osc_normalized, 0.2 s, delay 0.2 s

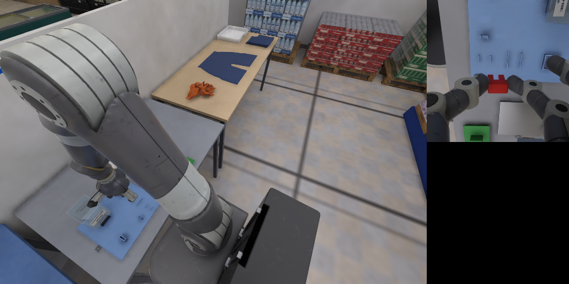R 440 52 187, 0 2 -100, 100 10 1, 20, tips 0 -23 175, 30 67 179, 0 21 180, -30 66 178. Camera -21 93 908, 32 -53 -79, -85 -52 0

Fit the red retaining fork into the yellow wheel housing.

[0.155, -0.246, 0.096, 0.010, -0.003, -0.012, 0.92, 0.000, 0.000, 0.000, 0.000, 0.000, 0.000, 0.000, 0.000, 0.000, 0.000, 0.000, 0.000]
